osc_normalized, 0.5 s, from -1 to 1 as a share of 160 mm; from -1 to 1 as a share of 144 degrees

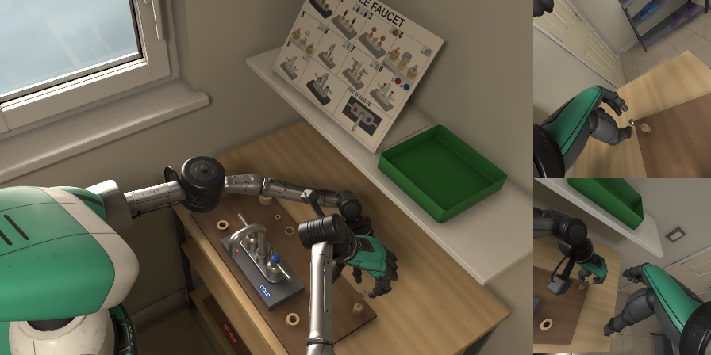R 570 27 327, 0 0 -100, 100 0 0, 96, tips 15 -12 123, 21 106 124, 4 106 125, -13 107 122, -28 104 102. L 649 89 145, -1 0 -100, -42 91 1, 30, tips 15 -24 125, 24 -70 125, 6 -69 125, -10 -40 66, -21 -39 60. Base. Camera 195 -479 1237, 22 65 -73, 95 -31 2

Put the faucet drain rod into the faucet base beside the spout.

[0.000, 0.000, 0.000, 0.000, 0.000, 0.000, -1.00, 0.000, 0.000, 0.000, 0.000, 0.000, 0.000, 0.000, 0.000, 0.000, 0.000, 0.000, 0.000, 0.000, 0.000, 0.000, 0.003, 0.004, -0.164, -0.001, -0.002, -0.002, 0.36, 0.000, 0.000, 0.000, 0.000, 0.000, 0.000, 0.000, 0.000, 0.000, 0.000, 0.000, 0.000, 0.000, 0.000, 0.000, 0.000, 0.000, 0.000]
